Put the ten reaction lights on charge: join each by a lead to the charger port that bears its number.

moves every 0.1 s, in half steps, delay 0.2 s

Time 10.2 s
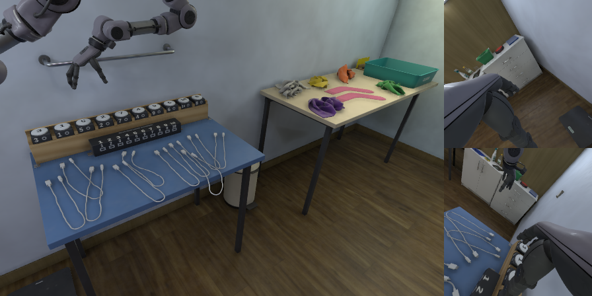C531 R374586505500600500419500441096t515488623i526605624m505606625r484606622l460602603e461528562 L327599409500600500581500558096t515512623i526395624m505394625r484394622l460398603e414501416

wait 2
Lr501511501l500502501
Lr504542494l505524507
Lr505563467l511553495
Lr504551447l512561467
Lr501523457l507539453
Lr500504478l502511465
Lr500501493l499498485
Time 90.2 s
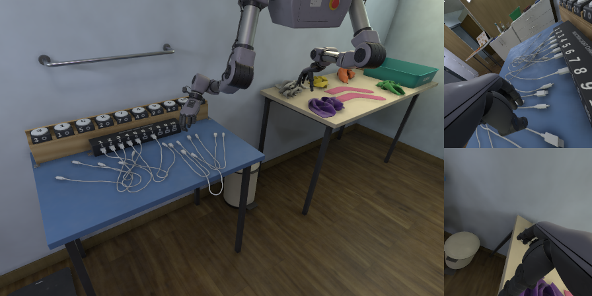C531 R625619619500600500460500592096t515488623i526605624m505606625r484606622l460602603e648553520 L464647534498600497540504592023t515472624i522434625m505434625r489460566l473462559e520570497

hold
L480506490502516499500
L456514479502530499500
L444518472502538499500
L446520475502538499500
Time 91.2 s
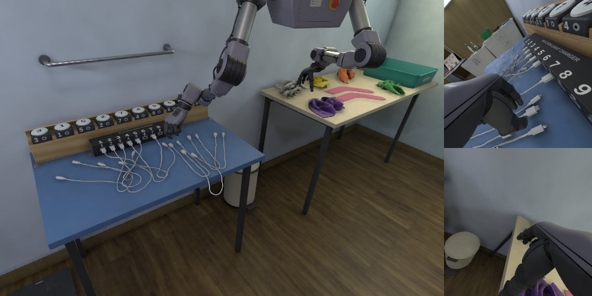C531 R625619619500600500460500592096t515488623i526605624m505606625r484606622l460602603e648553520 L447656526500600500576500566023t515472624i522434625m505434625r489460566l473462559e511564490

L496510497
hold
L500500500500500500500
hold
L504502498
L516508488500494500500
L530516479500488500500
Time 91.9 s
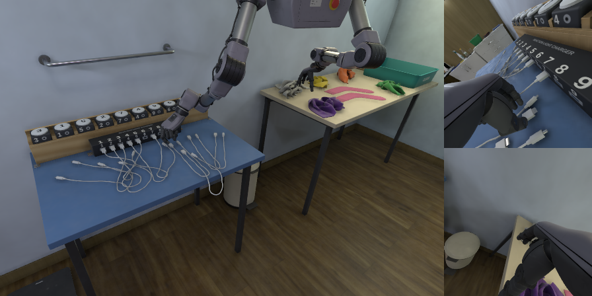C531 R625619619500600500460500592096t515488623i526605624m505606625r484606622l460602603e648553520 L445660525500600500580500560023t515472624i522434625m505434625r489460566l473462559e511564491

L528528480500484500500
L514536489500484500500
L503526496
L496510497
L490504494500512500500
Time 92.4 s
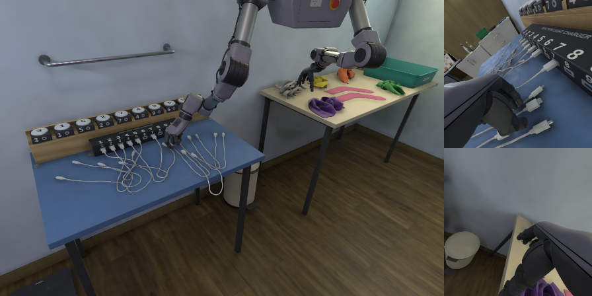C531 R625619619500600500460500592096t515488623i526605624m505606625r484606622l460602603e648553520 L450666522500600500573500569023t515472624i522434625m505434625r489460566l473462559e515567494

L484502494500524500500
L481502502500520500500i500497501
L481502511t500499500
L484504521i500497501
L489504523t500499500i500497501
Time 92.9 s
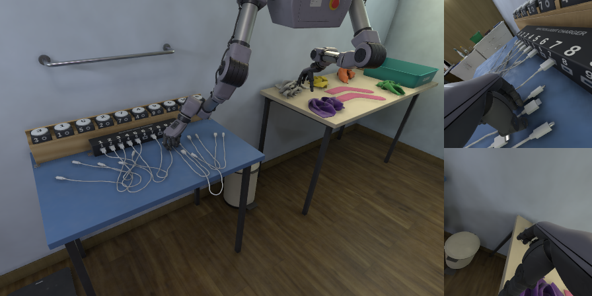C531 R625619619500600500460500592096t515488623i526605624m505606625r484606622l460602603e648553520 L447666521500600500580500560023t515473625i522436625m505435625r489460566l473462559e513566493

L494504516i500497501
Lm500499500
L500504504i500497500
hold
L502504504502498499500t501501499i500496500m500499500
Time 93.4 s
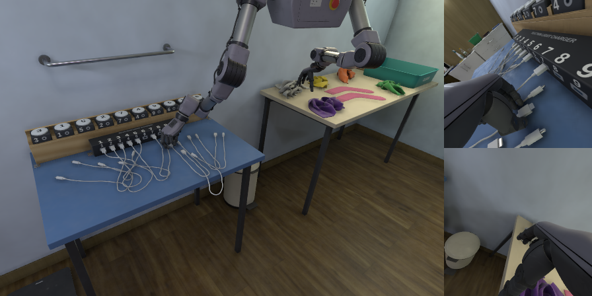C531 R625619619500600500460500592096t515488623i526605624m505606625r484606622l460602603e648553520 L445666524500600499580501560023t515472624i522435625m505434625r489460566l473462559e512568496

L505504497503486496500t501502500i500496501m500499500
L510504493504474494500i500496501m500499500
L514506487504466489500i500496501m500499500
L516508483504464489500
L518508482504464489500
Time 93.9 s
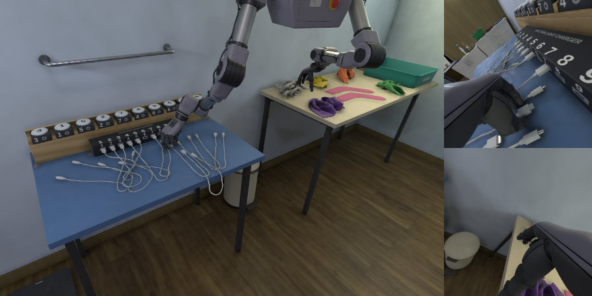C531 R625619619500600500460500592096t515488623i526605624m505606625r484606622l460602603e648553520 L445666524502600502572498569026t515474624i522432625m505433625r489460566l473462559e511568496

L520510481504466489500t500502500i500495500m500498500
L522510476502478490500
L524510471i501494501
L524510466t500502500i501492502m500497501
L521508470t500498500i500495502m500500501
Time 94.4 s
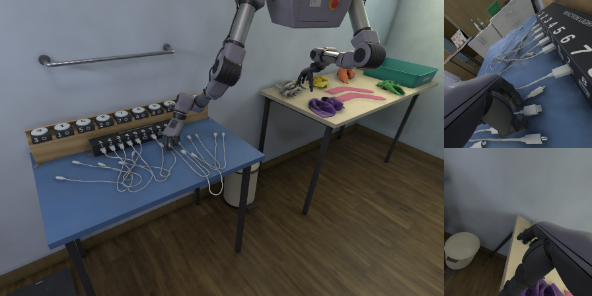C531 R625619619500600500460500592096t515488623i526605624m505606625r484606622l460602603e648553520 L448666520507600506552491585028t515475624i522433624m505432625r489460566l473462559e509566495

L518502482i500496501m500499501
L511498495t501490498i500501500m500503499r500500499l500500499
L500498513t500498500i500501500m500503500r500500501l500500501
L489500528t500495499m500503499r500501500l500500501
L484502532t501486496i499507499m500507498r500500498l500500498
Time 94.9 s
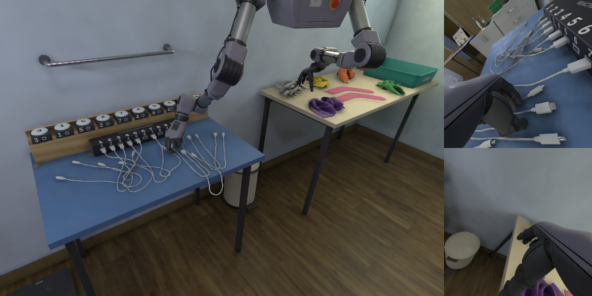C531 R625619619500600500460500592096t515488623i526605624m505606625r484606622l460602603e648553520 L451666516508600506552491585023t516470624i522432625m505433625r489460565l473462559e509565493

L485504525t500501500i500501500m500500501r500500501l500500499
L490506516t500499500i500501500m500501500r500500501
L494506510t499509503i500498501m500497502l500500501
L498506505l500500501
hold
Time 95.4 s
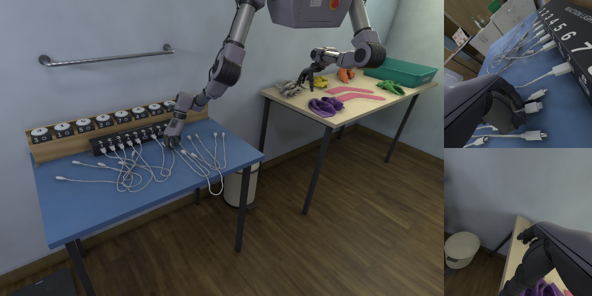C531 R625619619500600500460500592096t515488623i526605624m505606625r484606622l460602603e648553520 L448666522508600505551491585016t515467623i522437624m505437625r489460566l473462559e508567498

Li500497502m500499500
Li500496502
L500506504502502499500t500501500i500495502m500498500
L499506503500512504500t500503500i501492501m500497500
L498506501499522507500t500501500i501493501m500499500
L500506496497530508500t500503500i501490501m500497500
L498506492495532509500t500500499m500499500
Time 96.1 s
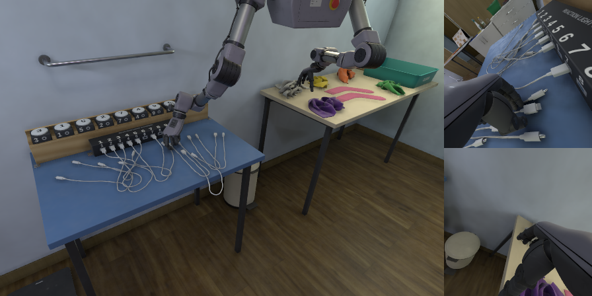C531 R625619619500600500460500592096t515488623i526605624m505606625r484606622l460602603e648553520 L447666523506600504556493583022t515473625i522437625m505434625r489460566l473462559e509568497

L500506491495532509500t500504500i501487501m500496500
L501504493498528505500t500501500i501490501m500499500
L503498492499524503500t500502500i501490501m500498500
L504492494500518500500t500498500i500498501m500502500
L504492500500510500500t500495499i500503499
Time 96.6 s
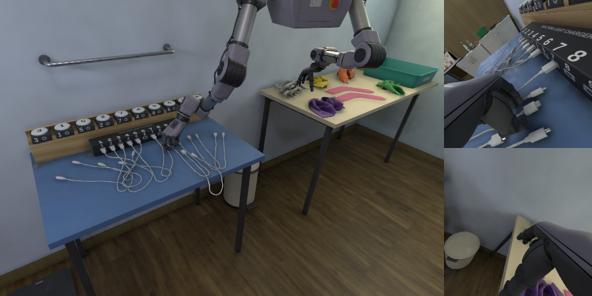C531 R625619619500600500460500592096t515488623i526605624m505606625r484606622l460602603e648553520 L447666521500600500576500565031t515475624i523428625m505431625r489460566l473462559e513566493

L504496505500504500500t501486497i499510498m500506498r500500498l500500498
L503502507t500498500i500504499m500502500r500499500l500500501
L499504507t500501501i500504501m500502501r500500501l500500501
L492504511i500502501m500500501r500500501l500500501
L486502513i500504500
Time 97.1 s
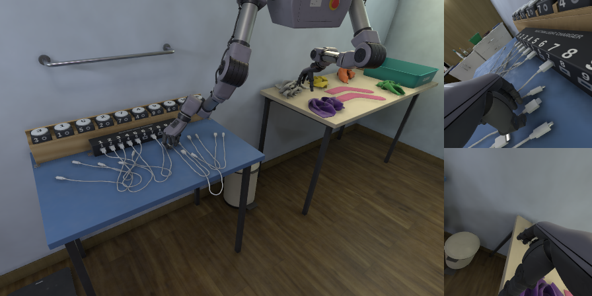C531 R625619619500600500460500592096t515488623i526605624m505606625r484606622l460602603e648553520 L448665522500600500580500560019t515468623i522432625m505435625r489460565l473463559e514566492

L485504516t501491498i500505499m500505498r500500499l500500499
L485504516t500500499i500502500m500501500
L492502511t500501500m500499500
Lt499505501
Lt500502501l500500501
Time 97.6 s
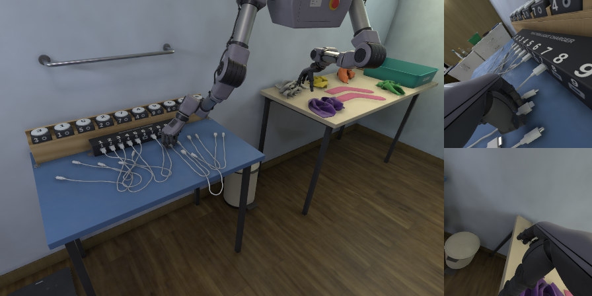C531 R625619619500600500460500592096t515488623i526605624m505606625r484606622l460602603e648553520 L445666525500600500580500560016t515467623i522436625m505438625r489460566l473462559e512568496

Lr500500501
L498500501t500501500i500499500
L497500499500506500500
L495500498500510500500
L496502500500508500500
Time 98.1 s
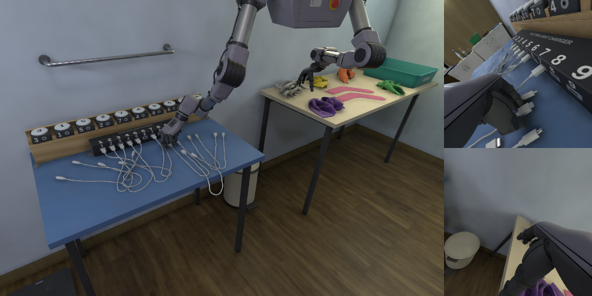C531 R625619619500600500460500592096t515488623i526605624m505606625r484606622l460602603e648553520 L444666525500600500581500558021t515471624i522435625m505435625r489460566l473462560e512568496

L495504504500506500500t500498500i500502500m500501500
Lt500495500i500505500m500504500
L498504501
Lt501495500i499506500m500504500
Lt501500500i499506500m500504500
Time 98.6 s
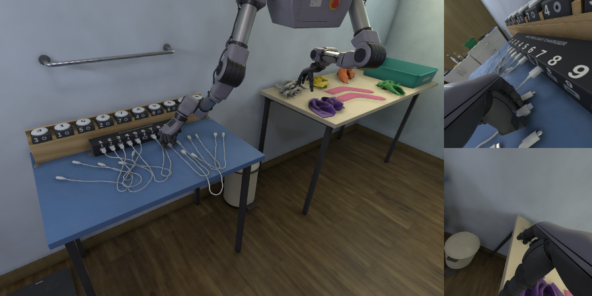C531 R625619619500600500460500592096t515488623i526605624m505606625r484606622l460602603e648553520 L443666526500600500584500555016t514469625i522439626m505439625r489460566l473462560e512567496

Li500501499m500505500
Lt501491498i500505498m500502499r500500499l500500499
Lt502475492i499511496m500507496r500500497l500500498
L503502501t504463483i499518493m500513492l500500497
L502484499500500500500t505461480i498520491m500516491r500500497
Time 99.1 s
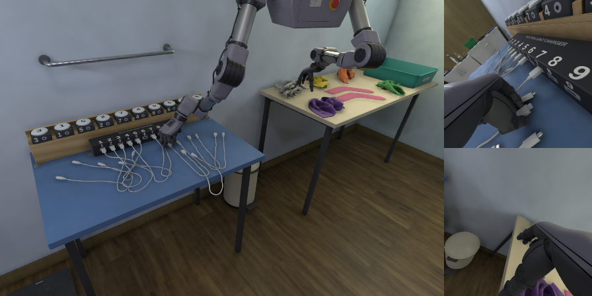C531 R625619619500600500460500592096t515488623i526605624m505606625r484606622l460602603e648553520 L443666526500600500584500555013t514468625i522441625m505441625r489460565l473462559e512567496

L496462497t506462481i498521491m500518491r500500497l500500498
L477444489r500500497l500500498
L453442485498498501500r500500497l500500498
L430462479497496504500m500519490r500500497l500500498
L417490476497496504500
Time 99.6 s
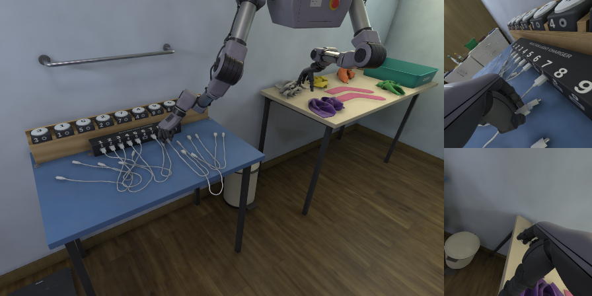C531 R625619619500600500460500592096t515488623i526605624m505606625r484606622l460602603e648553520 L438656524499600500583501555010t513466624i522441626m505440625r489460561l473462555e506561489

L418516486499496503500r500499497l500499498
L427528500497496504500
L449526518
L468520526r500499499l500499498
L485508520
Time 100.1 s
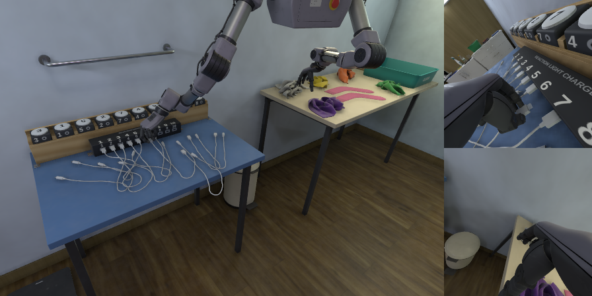C531 R625619619500600500460500592096t515488623i526605624m505606625r484606622l460602603e648553520 L419659522497600498581503558010t513466624i522441626m505440625r488459557l473462553e497564500

hold
hold
hold
L498502505
L494502512500498500500t508463482r500499499l500499499
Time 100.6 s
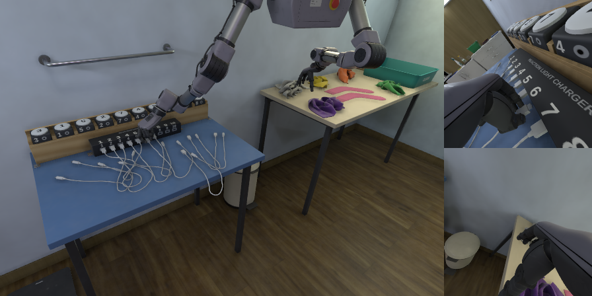C531 R625619619500600500460500592096t515488623i526605624m505606625r484606622l460602603e648553520 L417660525497600498581504558010t513466624i522441626m505440625r488458556l472461551e496566504

L493500512
L492500511500498500500
L493500508
L494500512
L494498514
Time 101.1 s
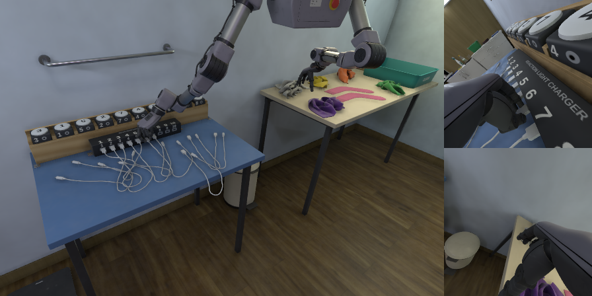C531 R625619619500600500460500592096t515488623i526605624m505606625r484606622l460602603e648553520 L416660527497600497580504559010t514466624i522441626m505441625r488457555l472460550e495567507

L494498514
L493498517
L492498520
L491498522
L491498522
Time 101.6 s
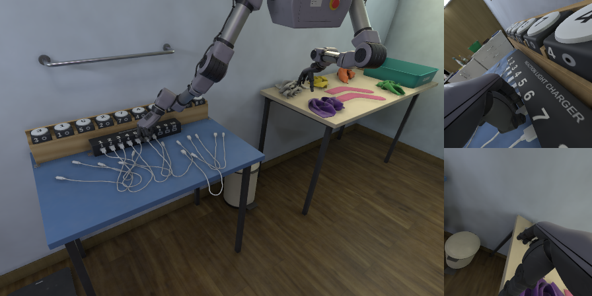C531 R625619618500600500460500592096t515488623i526605624m505606625r484606622l460602603e648553520 L416660528497600497580504560010t513466624i522441626m505441625r488457555l472460550e495567509

L490498525
L488498526
L489496528
L493498523
hold
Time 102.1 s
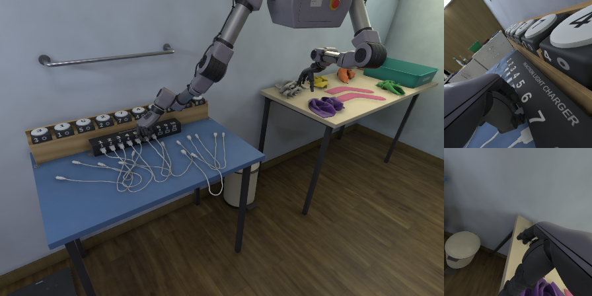C531 R625619618500600500460500592096t515488623i526605624m505606625r484606622l460602603e648553520 L415660529497600496580504560010t513466624i522441626m505440625r488457555l472460550e494567510

hold
L494500516t507471488i499517494m500515493
L498500510t503490497i500506498m500505498
L499500503t500501500i500499500m500499500
L501502497
L501500497i500499500
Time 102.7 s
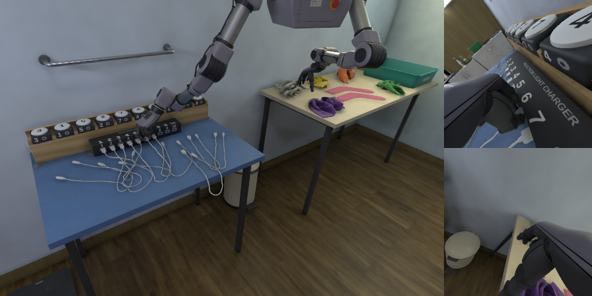C531 R625619618500600500460500592096t515488623i526605624m505606625r484606622l460602603e648553520 L415660529497600497580504559013t513467624i522440626m505439626r488457555l472460550e495567509

L503494496t500500499m500499500
L506470488t500502500i500497500m500497500
L511446477t501506499i501494499m500494499r500501503l500501503
L516442450t501505500i500495499m500496499r500501505l500501504
L522452427502502499500t502502500i500498500m500498500r500501505l500501505
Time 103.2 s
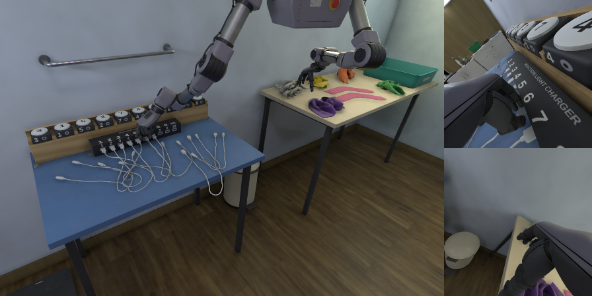C531 R625619619500600500460500592096t515488623i526605624m505606625r484606622l460602603e648553520 L416656527497600498580504559017t513469624i522437626m505437625r488457555l472460550e494563501

L525470406501504497500r500501505l500501505
L525488397r500501505l500501504
L525498395501502497500m500501500r500501505l500501504
L525500395502504499500
L520500408
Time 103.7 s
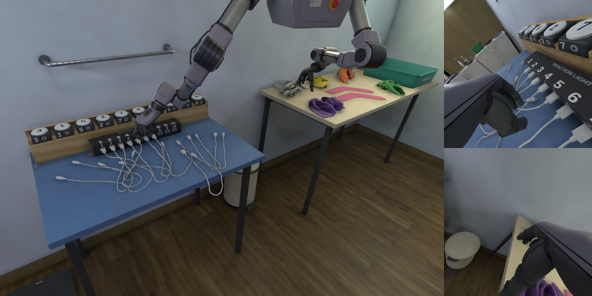C531 R625619619500600500460500592096t515488623i526605624m505606625r484606622l460602603e648553520 L421647506497600498582503558024t515472624i522434626m505434625r489459563l473462558e492545480

L517500425
L510500457
L505500482499500498500
hold
hold
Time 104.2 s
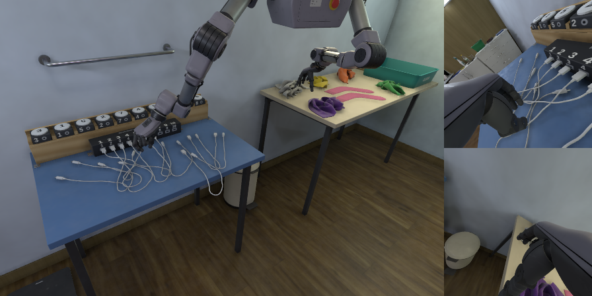C531 R625619619500600500460500592096t515488623i526605624m505606625r484606622l460602603e648553520 L426647487497600499583503556023t515472624i522434626m505434625r489460566l473462560e493538473

B499501499
B496509490
B491523473
L494496496 B485537456
B482547444
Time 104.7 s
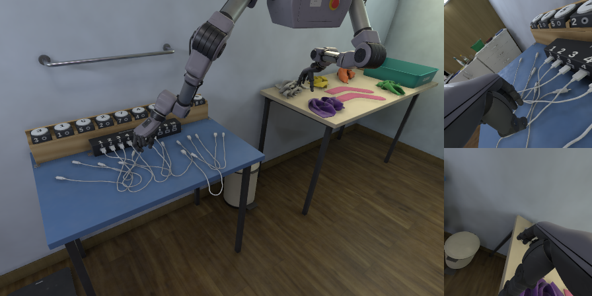C531 R626619617500600500462500592096t515488623i526605624m505606625r484606622l460602603e644553515 L424648489498600499584502555023t515472624i522434626m505434625r489460566l473462560e487538473

B481549442
B483543449
B487531462
B494515481
hold
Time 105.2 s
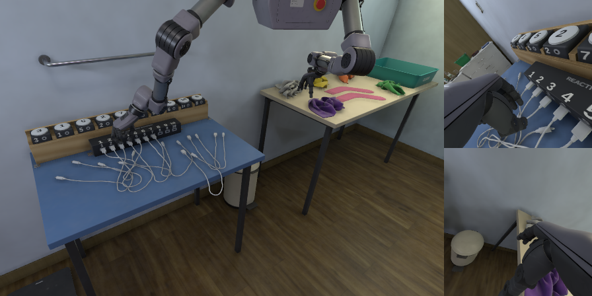C531 R618619591500600500480500598096t515488623i526605624m505606625r484606622l460602603e619553488 L395647503498600499592503538023t515472624i522434626m505434625r489460566l473462560e457538477

hold
hold
hold
hold
hold
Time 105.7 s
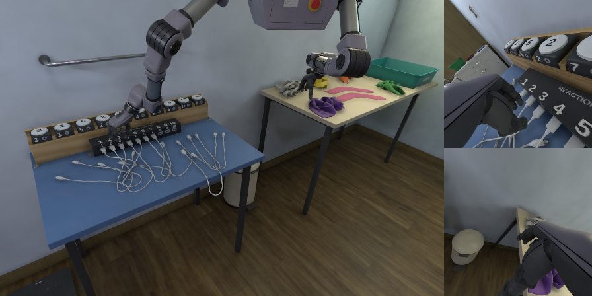C531 R618619589500600500481500598096t515488623i526605624m505606625r484606622l460602603e618553488 L394647506498600499593503536023t515472624i522434626m505434625r489460566l473462560e456538477

L493514508502490499500
L485526516501480497500
L486532522503478496500
L486528518501482497500
L493516508
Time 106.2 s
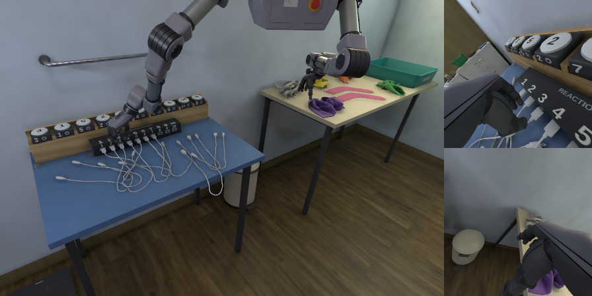C531 R618619589500600500481500598096t515488623i526605624m505606625r484606622l460602603e618553488 L392651508499600500590501544023t515472624i522434626m505434625r489460566l473462560e457544482

L498506505500496500500
L500500500
hold
L500502500
L500518500500494500500
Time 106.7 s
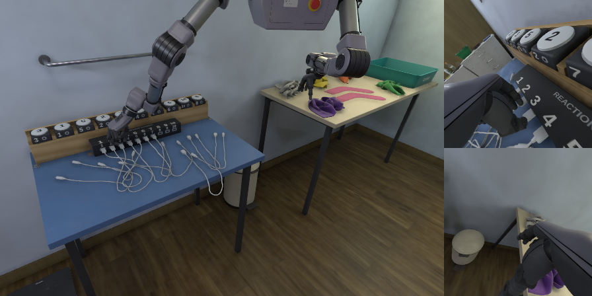C531 R618619589500600500481500598096t515488623i526605624m505606625r484606622l460602603e618553488 L391654509500600500586500550023t515472624i522434626m505434625r489460566l473462560e458548485

L502534499500490500500
L504534500500492500500
L502524499i500503499m500501500
L499514498t500496500i499506499m500505500
L500508500
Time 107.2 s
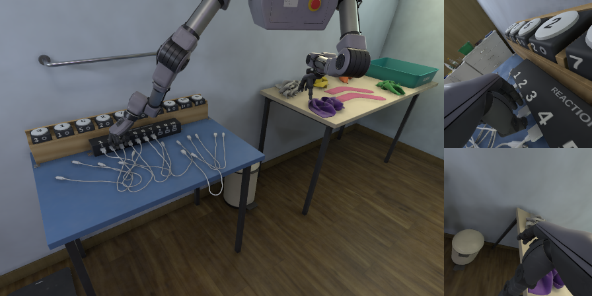C531 R618619589500600500482500598096t515488623i526605624m505606625r484606622l460602603e618553488 L391660509500600500584500555023t515472624i522435626m505434625r489460566l473462560e462555490

Li500504500m500504500
Lt500497500i500503500m500505500
Lt500502500i500499500
Li500498500m500503500
Lt502486496i499506498m500505497r500500499l500500499
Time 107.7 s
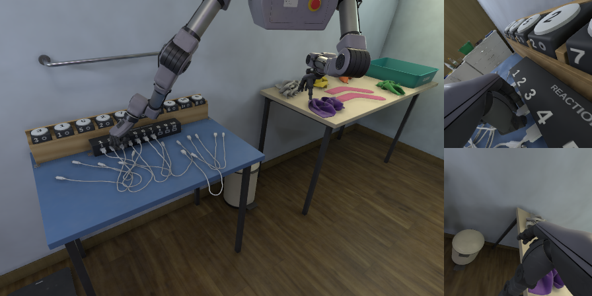C531 R618619589500600500481500598096t515488623i526605624m505606625r484606622l460602603e618553488 L391661509500600500584500555015t515470624i522440625m505440626r489460566l473462560e462556491

Lt503471489i499514495m500510494r500500497l500500497
Lt502475491i499512496
Li499512496m500512494r500500497
Lt503476491m500513494r500500497l500500498
Ll500500498
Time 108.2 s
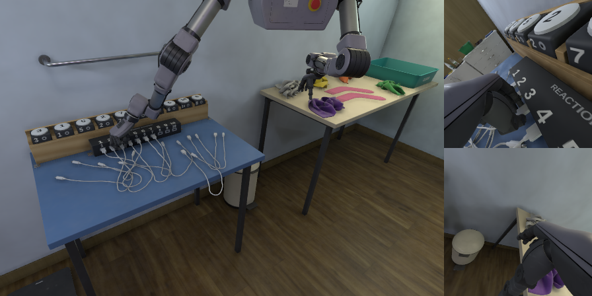C531 R618619589500600500481500598096t515488623i526605624m505606625r484606622l460602603e618553488 L391661509500600500584500555011t514467623i522441625m505441625r489459563l473462557e462556491

Li499513495r500500497l500500498
Lr500499497l500500498
hold
Lm500512494r500499497l500499498
hold
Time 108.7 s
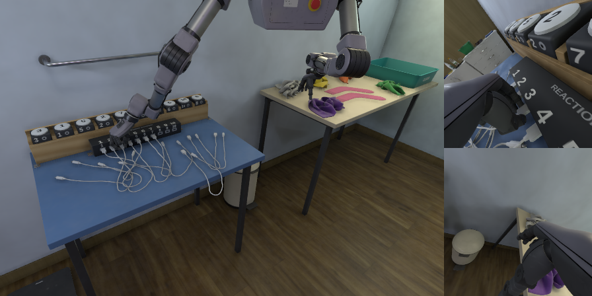C531 R618619589500600500481500598096t515488623i526605624m505606625r484606622l460602603e618553488 L391661509500600500584500555011t514467624i522441625m505442625r488459558l473462554e462556491

L500498500496496497500
L502496499493492495500r500499499l500499498
L501496502493492495500
L498498505
L495500509
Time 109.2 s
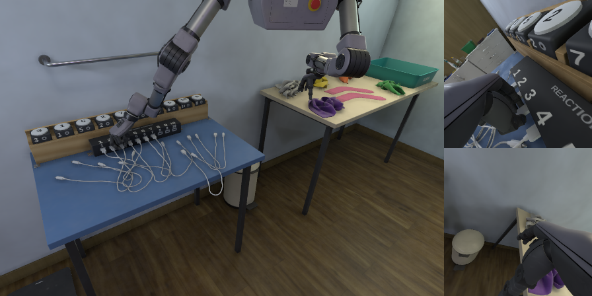C531 R618619589500600500481500598096t515488623i526605624m505606625r484606622l460602603e618553488 L391661509503600496581500558011t514467624i522441625m505442625r488457556l472460551e461556493

L494500512
L494498514t505472488i499514494m500514493l500499500
L493498517t506469486i499516493m500516492
L492498520t507465483i499518492m500518490
L493498521
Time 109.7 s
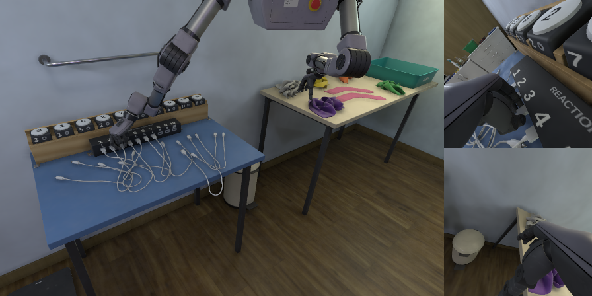C531 R618619589500600500481500598096t515488623i526605624m505606625r484606622l460602603e618553488 L391661509504600495581500559011t513467624i521441625m505441625r488457556l472460551e461557494

L491496522
L490496525
L491496527
L491498527
L491498527
